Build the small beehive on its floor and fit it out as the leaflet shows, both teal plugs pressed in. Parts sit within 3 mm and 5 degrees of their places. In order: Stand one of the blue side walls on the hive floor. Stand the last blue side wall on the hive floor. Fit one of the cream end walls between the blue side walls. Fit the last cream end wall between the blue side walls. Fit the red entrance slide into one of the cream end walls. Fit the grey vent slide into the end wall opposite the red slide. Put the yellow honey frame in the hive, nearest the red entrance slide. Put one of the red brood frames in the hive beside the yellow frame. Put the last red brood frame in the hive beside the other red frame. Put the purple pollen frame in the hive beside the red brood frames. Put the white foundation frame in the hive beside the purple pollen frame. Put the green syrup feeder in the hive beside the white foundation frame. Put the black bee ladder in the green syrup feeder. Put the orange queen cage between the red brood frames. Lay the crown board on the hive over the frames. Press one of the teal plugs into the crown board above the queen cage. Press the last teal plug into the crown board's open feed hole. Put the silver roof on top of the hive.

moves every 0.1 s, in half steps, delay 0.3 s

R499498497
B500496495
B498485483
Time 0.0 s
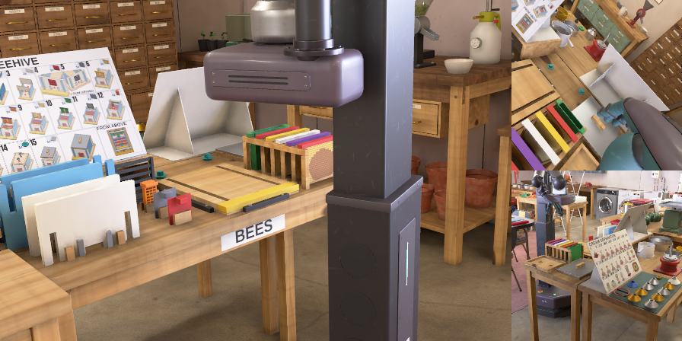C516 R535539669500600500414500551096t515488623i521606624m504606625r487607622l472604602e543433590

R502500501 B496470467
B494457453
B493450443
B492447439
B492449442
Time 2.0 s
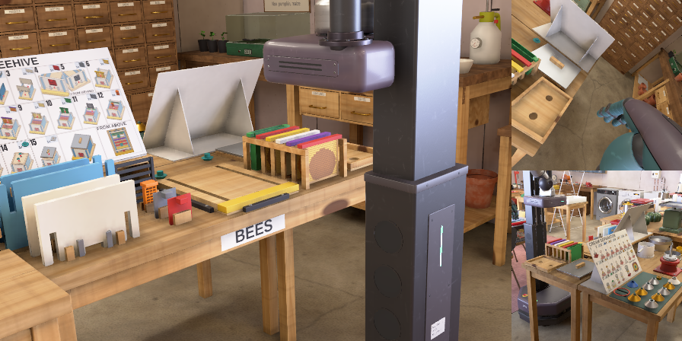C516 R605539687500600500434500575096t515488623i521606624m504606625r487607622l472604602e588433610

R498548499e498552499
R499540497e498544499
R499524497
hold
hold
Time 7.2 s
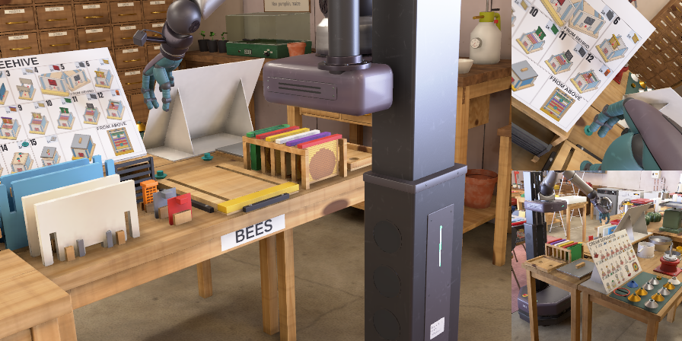C516 R431564627500600500434500575040t515519624i524574625m506575625r490541566l478539559e515462638

R390508406e390546446
R390508406e393550439
R390508406
R390508406
R392512406
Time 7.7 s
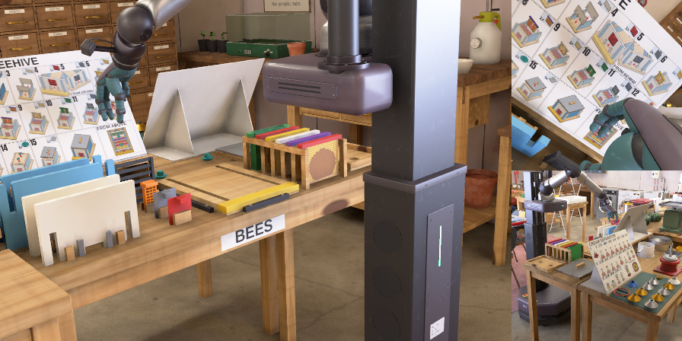C516 R407566608501600500434500575040t515519624i524574625m506575625r490541566l478539559e491471628

R395518410
R413542425
R435564444
R465572468
R485562484
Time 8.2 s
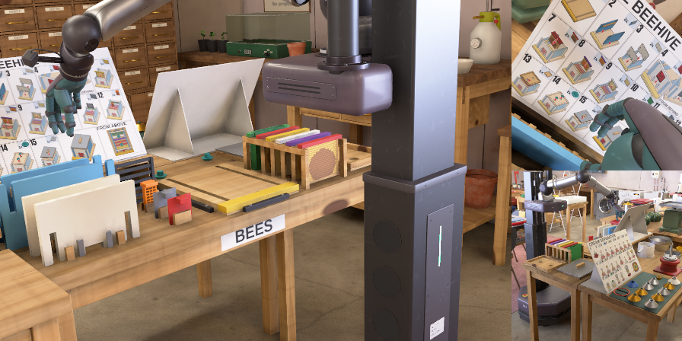C516 R384569588501600500434501575040t515519624i524574625m506575625r490541566l478539559e472482611

R498540495
hold
hold
hold
hold
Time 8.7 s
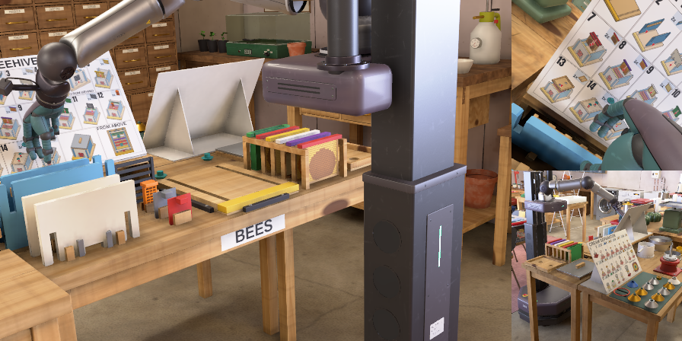C516 R377581583501600500434500575040t515519624i524574625m506575625r490541566l478539559e467491605

hold
hold
R504496500
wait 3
R503510503t500505500i500495500m500495500
R505524504e500520504
R505536504t500505500i500495500m500495500e499530504
R503540503t500504500i500494500m500495500
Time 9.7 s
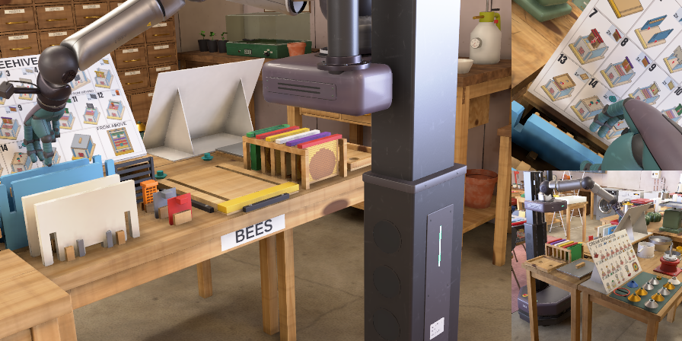C516 R378581583500600500434500575040t515519624i524574625m506575625r490541566l478539559e467491605

R504538501499500502500t500504500i500495500m500495500
R504534501t500504500i500494500m500495500
R504524500t500504500i500494500m500495500
Rt500505500i500494500m500495500
Rt499500500i500500499m500495500
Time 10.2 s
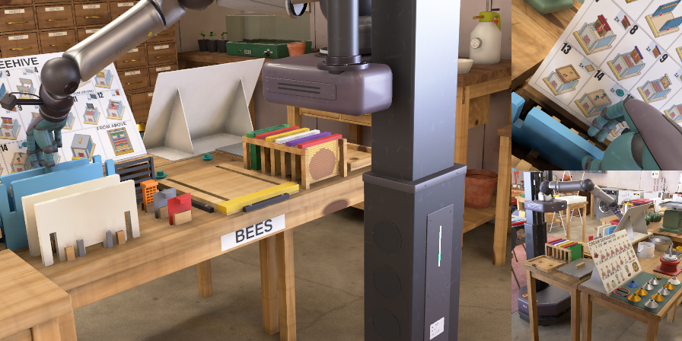C516 R378589583500600500434500575023t515527624i524565626m506566625r490541566l478539559e466496605

Rt501510497i499495498m500497498r500500499
Rt502521494i498491497m499494497r500500497l501501498
Rt503528490i498487496m499490495
Rr500500497l501501497
Ri498485495m500488495r500500497
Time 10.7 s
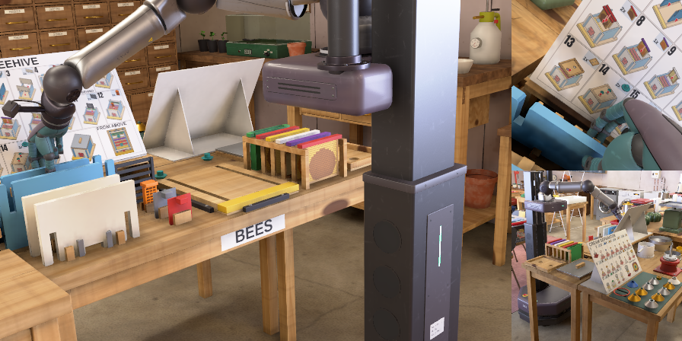C516 R378591583500600500434500575019t515528625i524562625m507562625r490541566l479539559e466497605

R503482499l500500498
R503452499m499488495r500500497l500500498
R502416501
R502384501r500500497l500501498
R506366502
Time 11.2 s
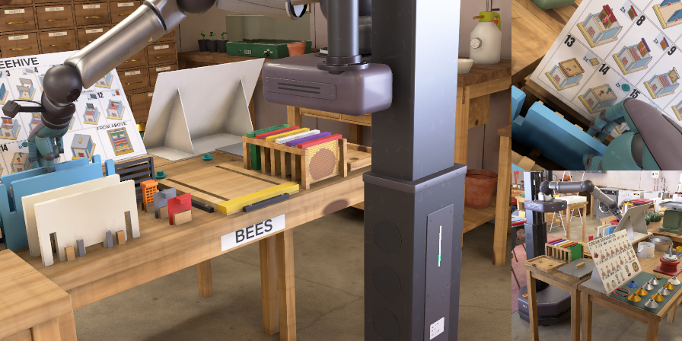C516 R378589583500600500434500575017t515529624i525561626m507562625r490541561l479540555e466496605

R509358503498502499500r499501498l500501498
R525370514499512497500
R550396527497526497500
R570426537497536497500r500501499l500501499
R582452543495542496500e537462533
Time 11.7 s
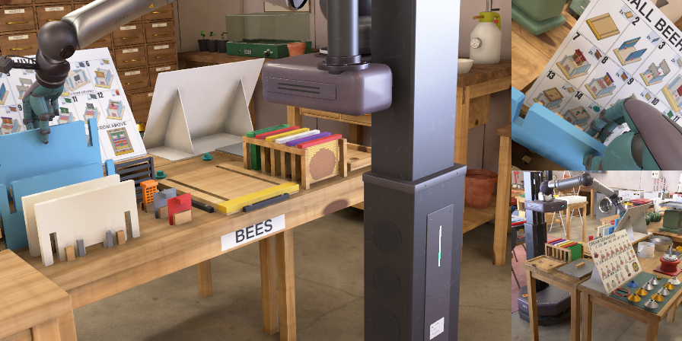C516 R379564584500600499435500576017t515529624i525561626m506562625r490541557l478541552e471481608

R587468547495546496500
R586476549493548495500
R588478550495548496500
R589478548494548498500
R589478548494546498500
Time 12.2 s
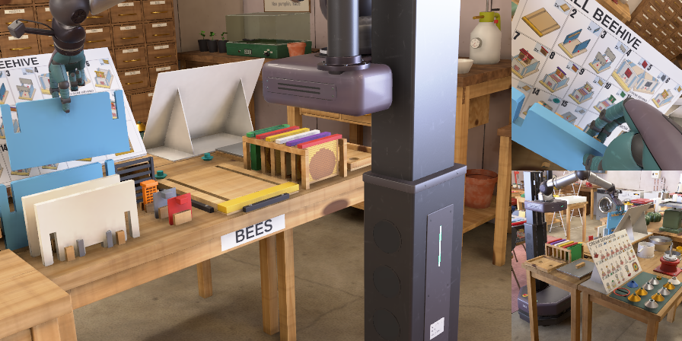C516 R394553593501600496460504592017t515529624i525561626m506562625r490542557l478542551e479471615

R589478548494546498500
R589478548494546498500
R589478548494548500500
R587478547492548499500
R589478548492548499500e558478534
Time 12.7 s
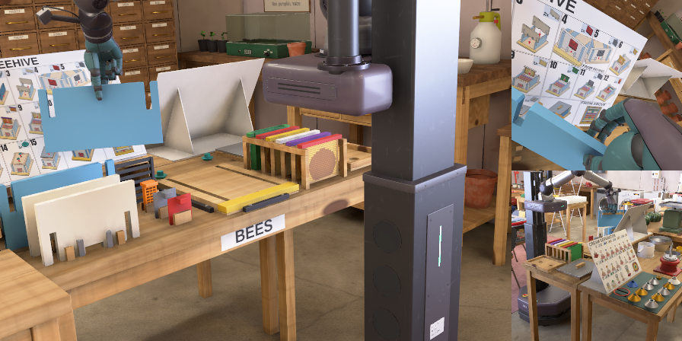C516 R412549603500600492492508599017t515529624i525561626m506562625r490542557l478542551e489464621

R589478548494546500500e560480533
R589480548494546500500
R589482548494546500500
R590488546493548502500
R590498546495548502500
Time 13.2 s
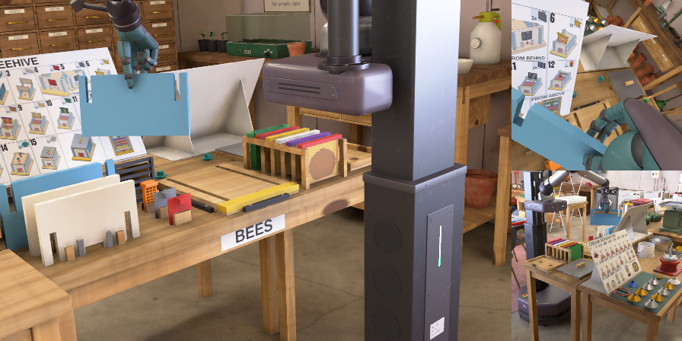C516 R429545612496599487525513596017t515529624i525561626m506562625r490542557l478542551e501459628

R588508545495546502500
R587526547495546502500
R585546547495544502500
R579568540495540502500t504526491i496485495r500501499
R567588533497534503500
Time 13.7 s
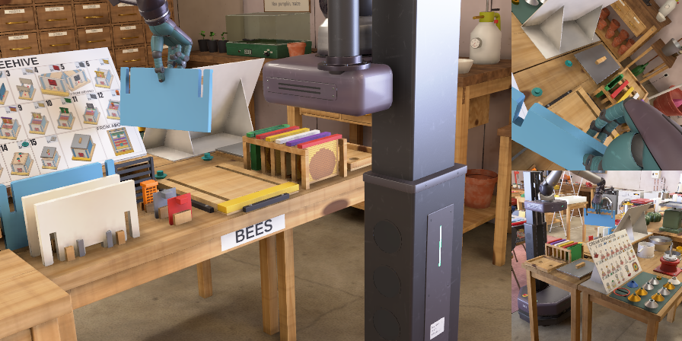C516 R447546622490598486555517581017t515529624i525561626m506562625r490542557l478542551e515455633

R549600523497524501500e508550537
R533608514497516501500
R519610507
R509610503500504500500
R504598500
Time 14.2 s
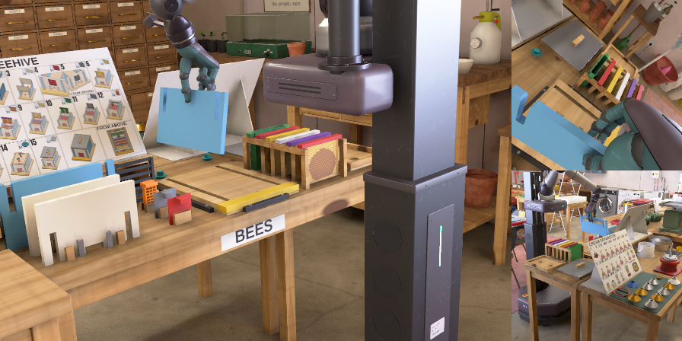C516 R459564629485598486572520566017t516529625i523561626m506561625r490543556l478542551e520462640

R504578500
R504552500
R503526499
hold
hold
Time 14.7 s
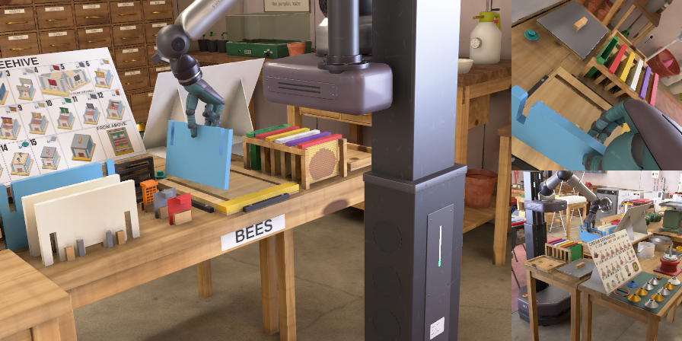C516 R460583629485598486573520565017t516529625i523561626m506561625r490543556l478542551e513474643

hold
R503504499502500505500
R503510497506498507500
R509510499506498507500
R511508504
R512504507504500500500
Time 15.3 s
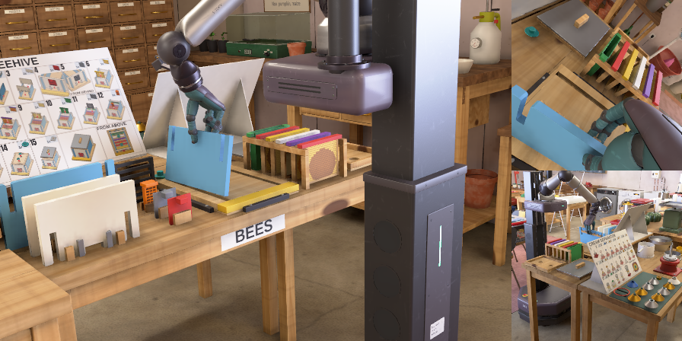C516 R460585629484598487573520565017t516529625i523561626m506561625r490543556l478542551e513475643

R509504505505500498500t502526490m500489495
R496502494510500491500
R485500484514500484500
R477500476518500479500
R475502476518500479500
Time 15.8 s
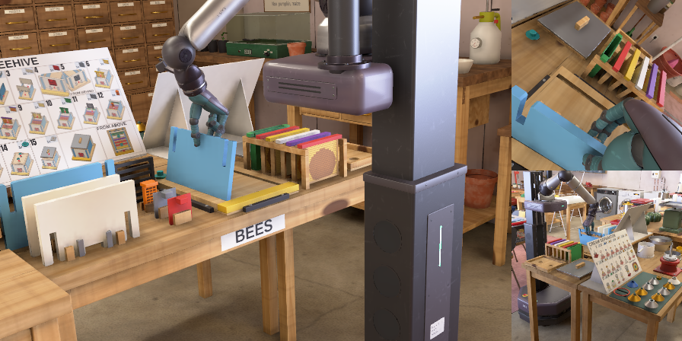C516 R461587630483598491572519567017t515529624i523562626m506561625r490543556l478542551e511475643

R479506477514500484500
R485510484511500489500
R491508490507500494500
hold
hold
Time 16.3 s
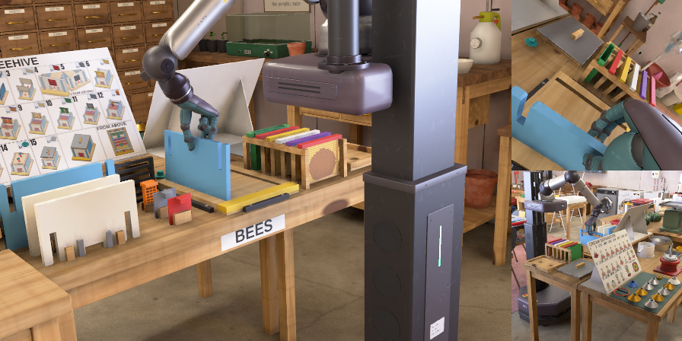C516 R457588626496600502574502568017t515529624i523562626m507561625r490543556l478542551e497479637

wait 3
R503498499
hold
hold
Rt501513497i499492498m499494498
R503496499t499500500i500499500m500499500
Rt500498500i500502500m500502500
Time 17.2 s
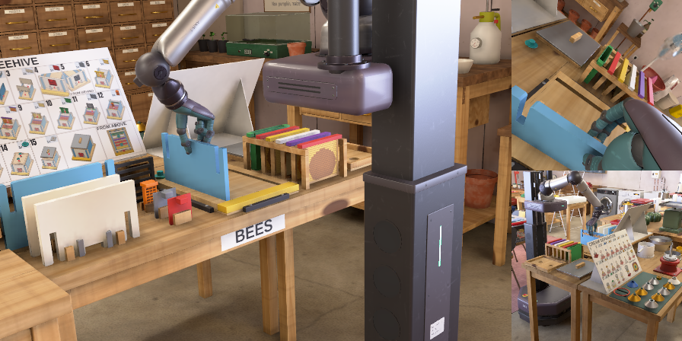C516 R456589626498600504574499568018t515529624i523562626m506562625r490543556l478542551e495480636

Rt500497500i500504500m500504500
Rt500492499i500512499m500511499r500499502l500499501
R502494501t500491499i500512499m500511500r500497503l501498505
R502470501t500495499i500508499r500498506l500499503e512486502
R497442497500496500500t500499500i500502500r500499504l501498503e518466498
R480422480505478504500l501498503e508450484
